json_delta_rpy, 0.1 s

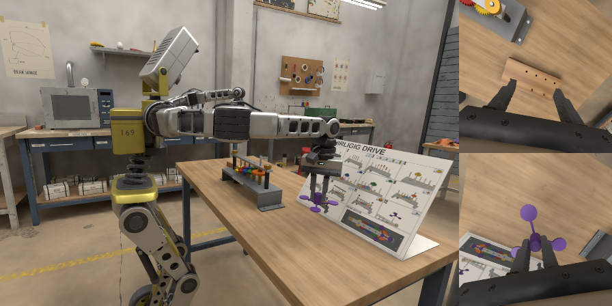R 453 -498 133, 1 -1 -100, -65 76 -1, 20. L 501 198 243, 0 0 -100, -33 94 0, 70. Base. Camera -63 -1003 407, 39 90 -22, 92 -39 2

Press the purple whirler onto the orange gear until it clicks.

{"right": {"position": {"x": -2.1, "y": 26.5, "z": 9.7}, "rotation": {"roll": 0.0, "pitch": 0.0, "yaw": 4.8}, "grip": 0.01}}
